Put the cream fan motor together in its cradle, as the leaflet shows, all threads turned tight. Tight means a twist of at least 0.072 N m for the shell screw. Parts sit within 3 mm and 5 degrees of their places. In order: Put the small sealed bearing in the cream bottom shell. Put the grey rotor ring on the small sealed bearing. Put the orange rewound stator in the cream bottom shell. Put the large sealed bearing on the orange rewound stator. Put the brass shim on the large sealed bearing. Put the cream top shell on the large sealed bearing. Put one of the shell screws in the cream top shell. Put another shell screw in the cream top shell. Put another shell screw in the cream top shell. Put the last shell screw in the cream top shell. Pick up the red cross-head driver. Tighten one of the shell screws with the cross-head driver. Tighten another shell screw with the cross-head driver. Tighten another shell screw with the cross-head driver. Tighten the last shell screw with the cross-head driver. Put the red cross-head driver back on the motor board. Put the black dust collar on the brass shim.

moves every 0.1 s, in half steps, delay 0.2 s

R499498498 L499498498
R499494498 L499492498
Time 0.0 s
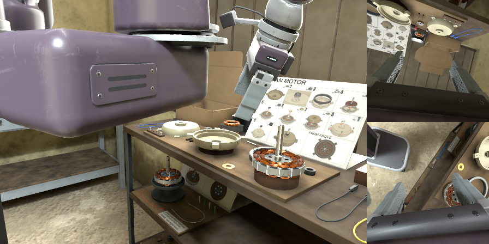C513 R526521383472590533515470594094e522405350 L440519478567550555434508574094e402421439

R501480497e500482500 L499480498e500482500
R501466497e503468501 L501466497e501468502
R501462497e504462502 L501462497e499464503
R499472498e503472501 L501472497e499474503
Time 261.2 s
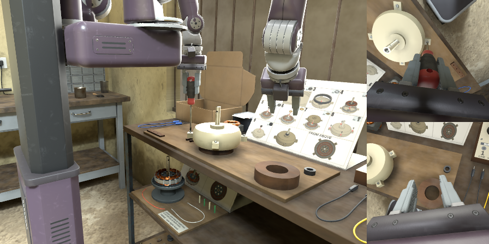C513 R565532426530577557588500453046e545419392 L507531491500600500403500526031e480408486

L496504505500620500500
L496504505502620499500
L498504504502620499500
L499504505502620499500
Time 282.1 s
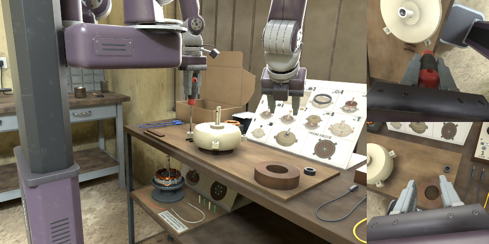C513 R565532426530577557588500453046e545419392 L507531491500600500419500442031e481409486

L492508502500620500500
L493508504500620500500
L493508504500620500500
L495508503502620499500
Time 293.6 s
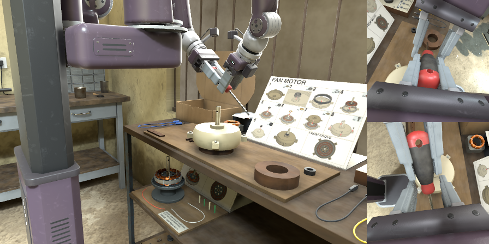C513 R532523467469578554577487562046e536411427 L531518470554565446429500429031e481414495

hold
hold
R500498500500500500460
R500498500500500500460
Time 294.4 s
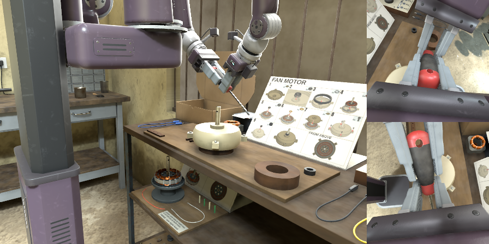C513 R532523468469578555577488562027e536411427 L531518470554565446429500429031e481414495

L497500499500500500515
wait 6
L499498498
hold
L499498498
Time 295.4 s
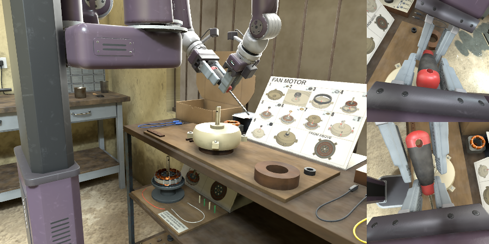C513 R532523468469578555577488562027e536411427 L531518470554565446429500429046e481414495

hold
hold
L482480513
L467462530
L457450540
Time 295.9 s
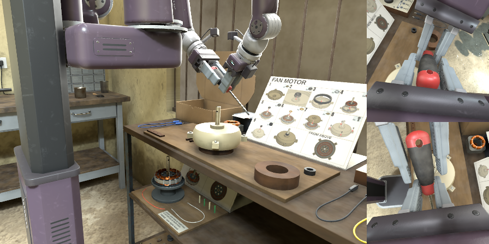C513 R532523468469578555577488562027e536411427 L531518470554565446429499429046e481414494

R498500504 L451448546500498500500
R506510522495496503500 L449464554502494503500
R515522545490490506500 L448486564502486508500
R527534568484486508500 L444514578504474514500
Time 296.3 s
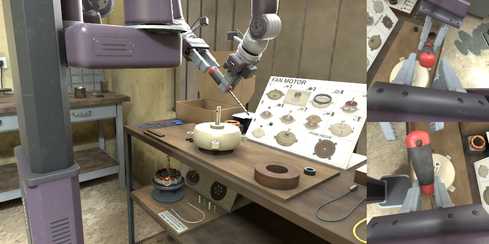C513 R532524468468578555577488562027e537412428 L523509478555564447430500428046e471405499

R535544584476484507500 L442536589506464517500
R539548591469486500500 L439546596506458517500
R539550591467490492500 L437548597507456515500
R540556588469496484500 L433546594507456512500
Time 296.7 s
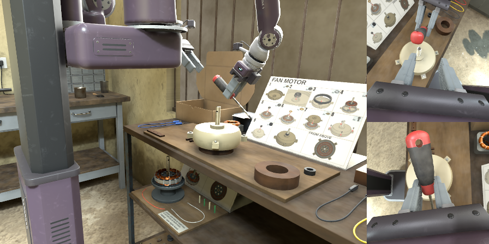C513 R537531481459581541571501570027e539421439 L512510495558570458444497417046e463403506

R543568582468500475500 L433546594506454510500
R541584571472508465500 L434546596507454508500
R537596562478514460500 L437546597506454506500
R533602550485518455500 L444540588505458501500e463534546
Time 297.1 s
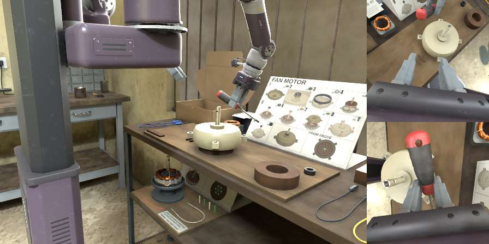C513 R548546502468594514569513572027e535440455 L497522518562577483478496403046e455408515

R528602539493520453500 L450534575504462500500
R521592527499518461500 L460526557504470500500
R516572518503514470500 L472516538504480500500
R509552506 L485506518503490501500
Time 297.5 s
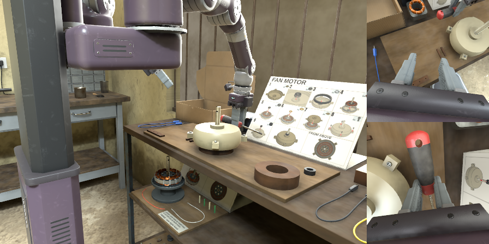C513 R554566511496600505578500562027e527463464 L486529534564577501503499400046e446415525

R503534501503502493500
R501522497
R500514496
R498506497
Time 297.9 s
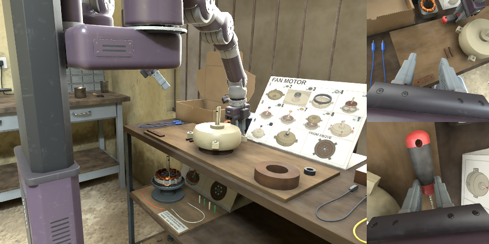C513 R556579514510599507581488557027e523477464 L483532540564577508512500401046e443418527

hold
hold
hold
hold
hold
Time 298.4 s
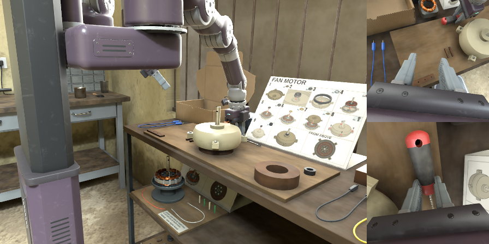C513 R556580514510599507581488557027e523479464 L483532540564577508512500401046e443418527

R501496495 L502498496
R503496493
hold
L500498496
hold
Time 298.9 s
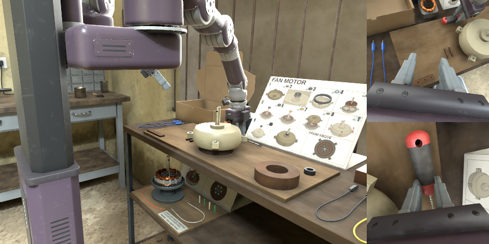C513 R556580514510599507581488557027e523479464 L483532540563577508513500401046e443418527

R498498497500500500515
hold
hold
hold
hold
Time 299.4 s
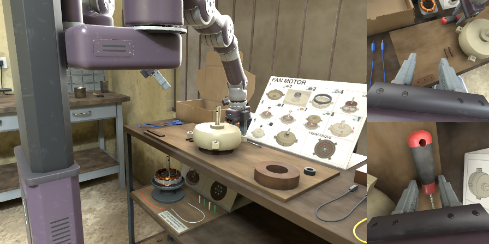C513 R556580514510599507581488557042e523479464 L483532539564577508512500401046e443418527

hold
R499470498
R503446493501504502505
R520446471504512514500
R537464442507520526500
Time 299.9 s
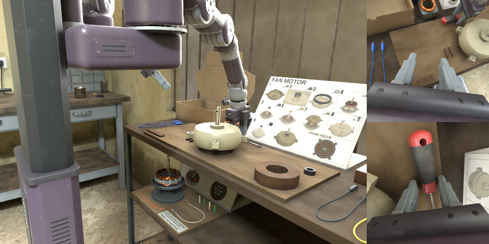C513 R556580514510599506581488557042e523476464 L483532539563577508512500401046e443418527

R557476424514530534500
R568480412520538537500
R573482409528540535500
R573482409533542527500
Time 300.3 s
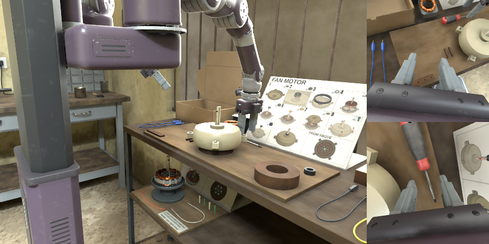C513 R561570506499599510588496548047e534465458 L483532539564577508512500401046e444418527

R565484407534546517500
R559484401534548510500
R549486395532548502500
R542490388529550494500e536474405 Le502500499
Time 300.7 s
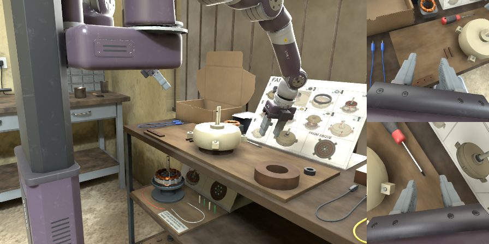C513 R579567485484591537598511516047e551461439 L483532539564577508512500401046e443418527

R534494383524552490500
R529496382518550487500
R526498388511548484500
R523498399505544485500
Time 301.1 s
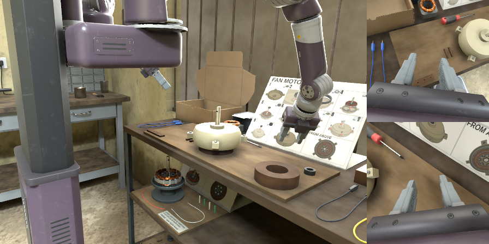C513 R588565462504581559598509481047e558455419 L483531539564577508512500401046e443418527

R516498422500532488500
R513498448499520491500
R506498475500512496500
R500498493
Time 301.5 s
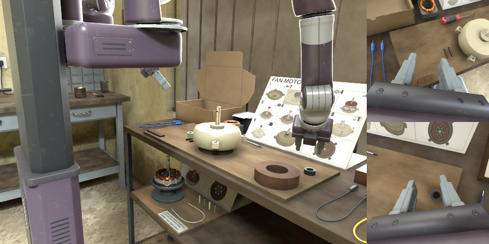C513 R593565440530576558588502452047e558454404 L483532539564577508512500401046e443418527

hold
hold
hold
hold
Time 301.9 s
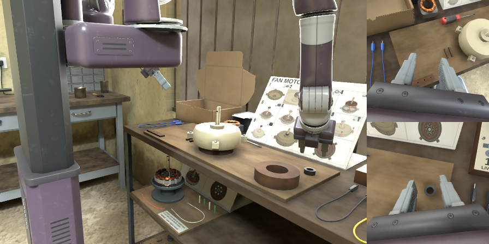C513 R594565437534576556585500448047e558454402 L483532539563577508512500401046e444418527

R499498503
R498498504
hold
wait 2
R497526499
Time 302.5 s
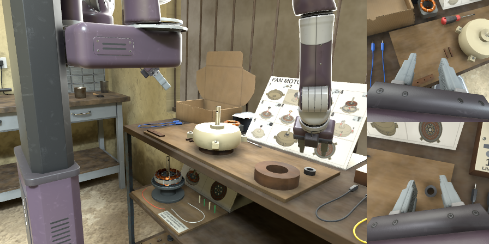C513 R594565438534576556585500448047e558454403 L483532539563577508512500401046e443418527

R497552499
R497554499
R499540498
R496530498
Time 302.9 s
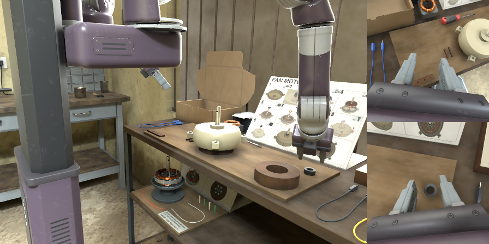C513 R594570438534576556585500448047e558459403 L483532539563577508512500401046e443418527

R496524498499500498500
R497512499
hold
hold
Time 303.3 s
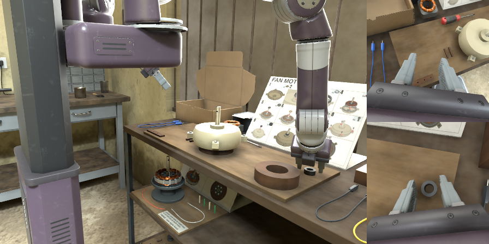C513 R594578438534576556586500448047e558467403 L483532539563577508512500401046e443418527

R499498498500500500460
R499498498500500500460
R499498498500500500469
hold
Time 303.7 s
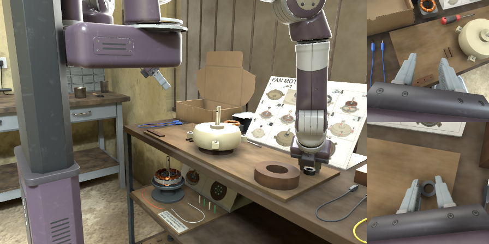C513 R594578438534576556585500448031e557467403 L483532539563577508512500401046e443418527

R498498501
hold
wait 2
R492474502500498500500
R483450510500494500500
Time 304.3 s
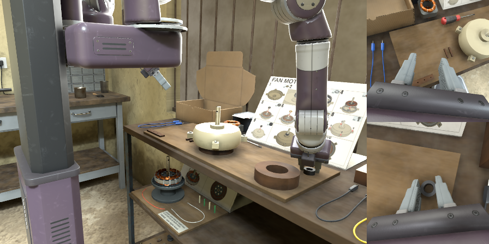C513 R594578438534576556585500448031e557467403 L483532539563577508512500401046e443418527

R456442531497484502500
R428448551495474503500
R412448560495468503500
R407446566497466502500
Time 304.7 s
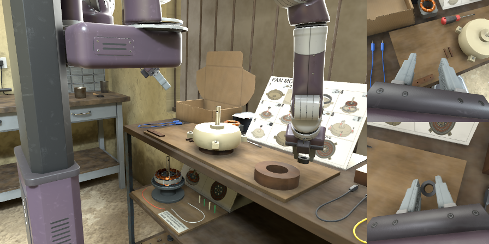C513 R587569442529577557589499455031e557459405 L483532539563577508512500401046e443418527

R403444568499464503500
R402444566499464503500
R402444566499464503500
R401442567502464503500
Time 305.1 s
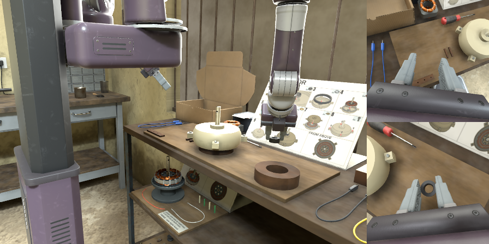C513 R570559454516579559597499475031e552445416 L483532539563577508513500401046e444418527

R402442566504464502500
R402442566505464501500
R408446560507466503500
R417452555507470503500
